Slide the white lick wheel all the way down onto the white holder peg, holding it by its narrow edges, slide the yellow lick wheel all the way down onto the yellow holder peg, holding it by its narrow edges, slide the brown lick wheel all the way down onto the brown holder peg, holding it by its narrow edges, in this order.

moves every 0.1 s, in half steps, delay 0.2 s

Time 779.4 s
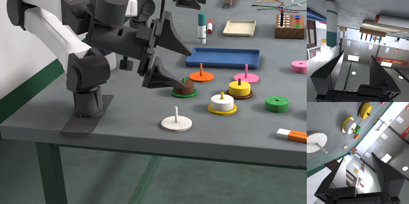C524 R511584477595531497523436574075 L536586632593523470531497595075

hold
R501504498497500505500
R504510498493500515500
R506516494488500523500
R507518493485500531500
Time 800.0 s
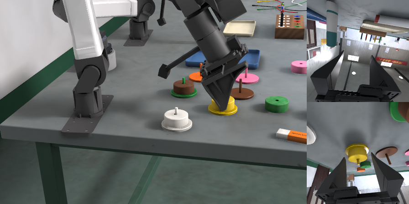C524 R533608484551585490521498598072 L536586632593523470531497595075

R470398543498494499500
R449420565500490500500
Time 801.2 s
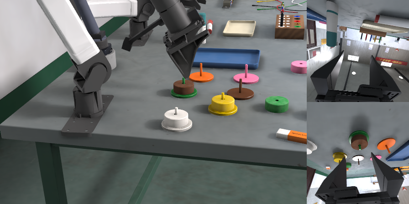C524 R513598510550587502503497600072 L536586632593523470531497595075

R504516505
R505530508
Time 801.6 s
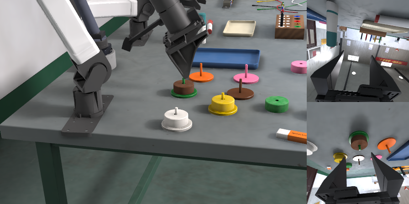C524 R513599510550586501504496600072 L536586632593523470531497595075

R503556507
R502550504501502498494
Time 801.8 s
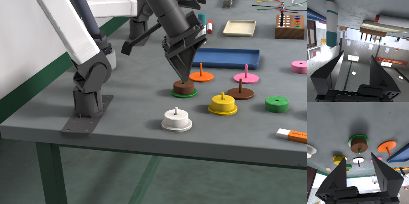C524 R512602511550587501504496600072 L536586632593523470532497595075

R504540505
R506528506
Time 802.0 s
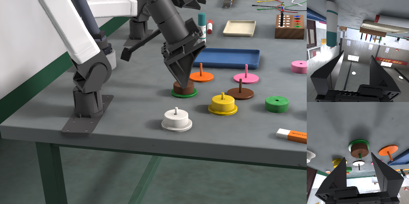C524 R512606510549587501504497600066 L536586632593523470531497595075

R507520504
hold
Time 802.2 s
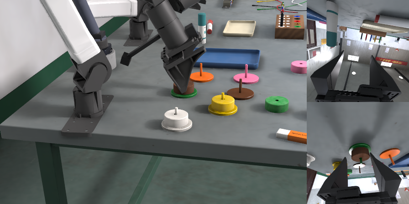C524 R512608511549587501504497600066 L536586632593523470531497595075

R505512503
R502512504500502500478
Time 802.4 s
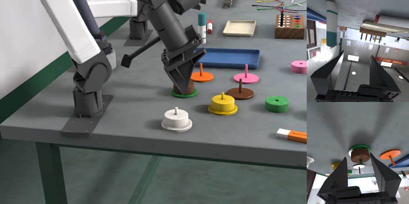C524 R512609511550586501504496600066 L536586632593523470531497595075

R501512503
hold
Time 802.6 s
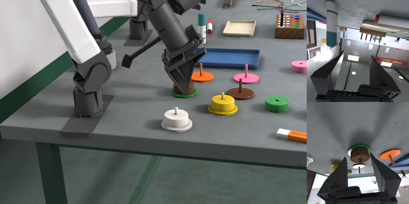C524 R513609511551586502504496600059 L536586632593523470531497595075

hold
hold
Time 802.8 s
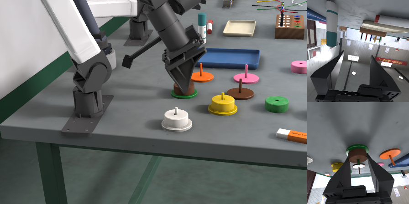C524 R513609511551586502504496600049 L536586632593523470531497595075

hold
R499512502500502500490
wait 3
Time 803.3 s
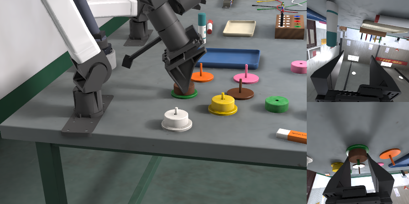C524 R513609511551586502504496600049 L536586632593523470531497595075

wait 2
R498480499
R499452494503500499500
R495428492
R499406494
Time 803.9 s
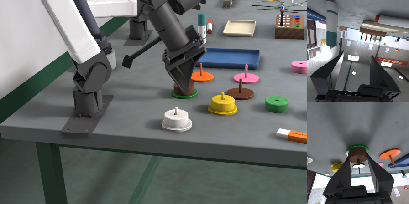C524 R513608511551586502504496600049 L536586632593523470531497595075

R509398501502498497500
R522406500501496498500
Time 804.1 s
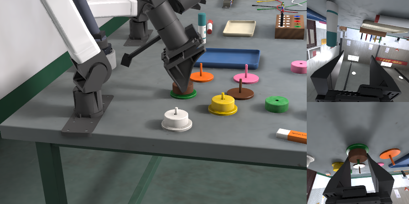C524 R512605510550587501505496600049 L536586632593523470531497595075

R555430495497496498500
R596452487494496498500
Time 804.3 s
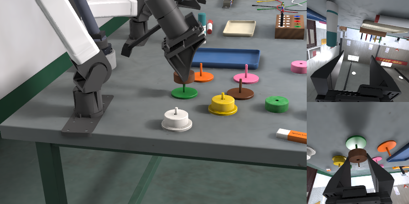C524 R514597511553585502505494600049 L536586632593523470531497595075

R629476480492498497500
R647490477493498496500
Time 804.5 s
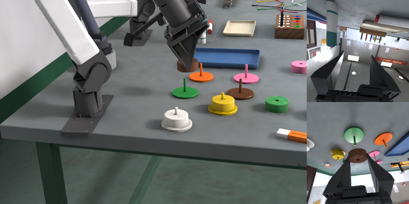C524 R518591511554584502505494600049 L536586632593523470531497595075

R659488480496498488500
R665484486500498481500
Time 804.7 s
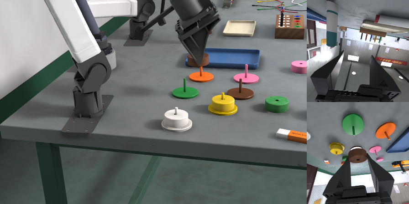C524 R526591508551586499506498600049 L536586632593523470531497595075

R642490493503498481500
R606504494508498484500
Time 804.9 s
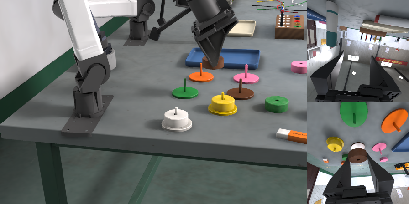C524 R535592506551586496508500600049 L536586632593523470531497595075

R555522495508496491500
R517534496506496499500
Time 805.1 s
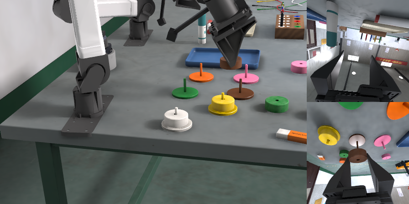C524 R545592505553584496508499600049 L536586632593523470532497595075

R504530500504496500500
R497530501
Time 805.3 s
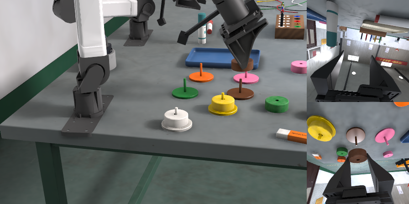C524 R548594504554584497509498600049 L536586632593523470531497595075

hold
hold
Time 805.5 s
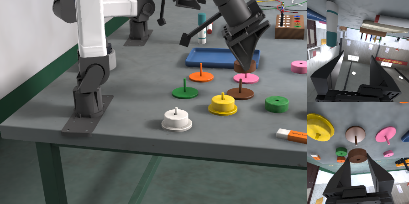C524 R548595504554584498508497600049 L536586632593523470531497595075

R507512500
hold
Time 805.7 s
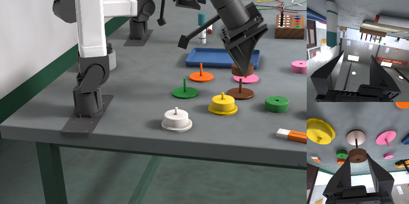C524 R547596504553585498508497600049 L536586632593523470532497595075

hold
R502518501501498503500
R497522501501498506500
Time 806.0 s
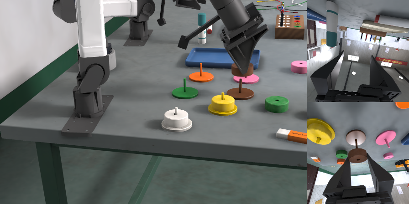C524 R547596505554584498508497600049 L536586632593523470531497595075

R496528502502498508500
R494530501502498508500
R494530501502498508500
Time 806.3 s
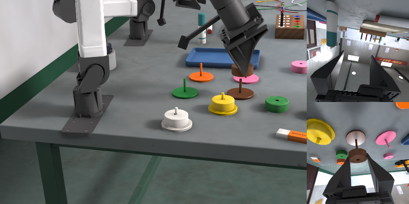C524 R547597505553585498508497600049 L536586632593523470531497595075

R494528501
R496528500500498507500
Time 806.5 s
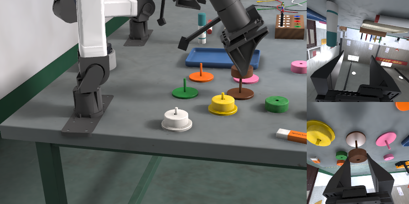C524 R547598505552586499508497600049 L536586632593523470531497595075

R494530498500498507500
R494532498501498510500
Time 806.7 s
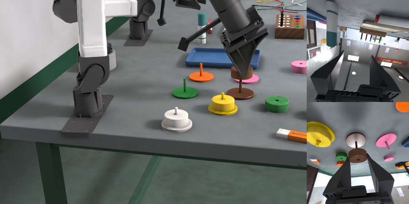C524 R547599505551586499508497600049 L536586632593523470531497595075

R494532498
R494528498
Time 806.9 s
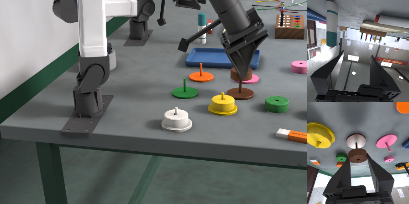C524 R546600505550587499508497600049 L536586632593523470531497595075

hold
hold
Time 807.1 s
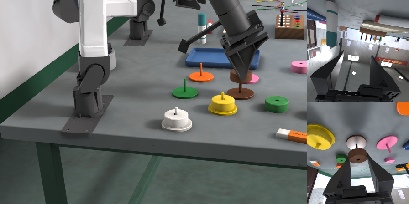C524 R546601505549587499508497600049 L536586632593523470531497595075

hold
R503528499500500500500
R507538500502500497500
R507550500
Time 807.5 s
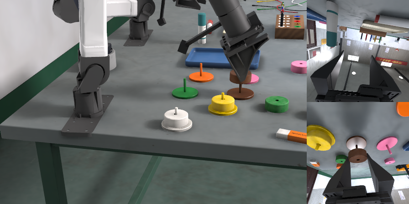C524 R546601505549587499508497600049 L536586632593523470531497595075

R506554499
R506548499501500498500
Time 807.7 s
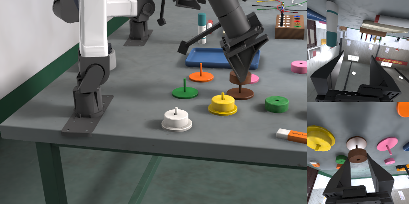C524 R546604505549587499508497600049 L536586632593523470531497595075

R506538499
R508526498
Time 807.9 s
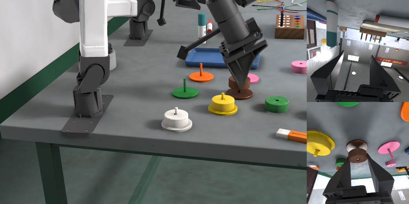C524 R545606505548588499508497600049 L536586632593523470531497595075

R508520498
hold
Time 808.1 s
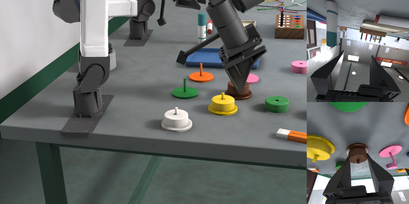C524 R545608505548588498508497600049 L536586632593523470531497595075

hold
hold
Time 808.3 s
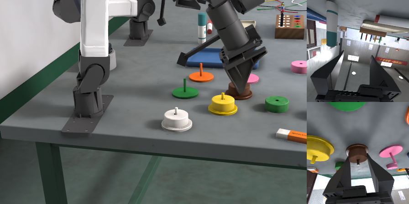C524 R546609505549587499508497600049 L536586632593523470531497595075

hold
R501516498501500503523
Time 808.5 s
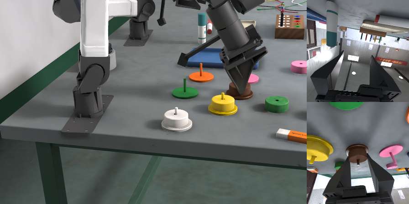C524 R546609505550587499508497600049 L536586632593523470531497595075

hold
hold
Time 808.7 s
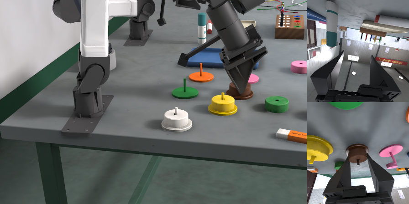C524 R546609505550587499508497600060 L536586632593523470531497595075

hold
hold
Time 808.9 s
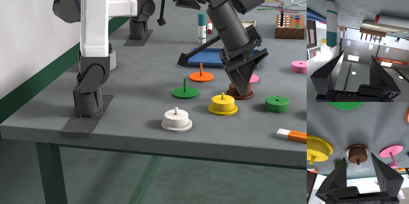C524 R546609505549587499508497600072 L536586632593523470531497595075

hold
R492482505
R482448510502498504500
R467412510503498507500
R454374509
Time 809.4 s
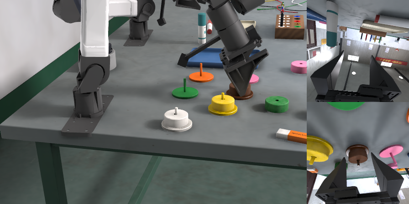C524 R546609505549587499508497600072 L536586632593523470531497595075

R444352510506500499500
R427358511507500497500
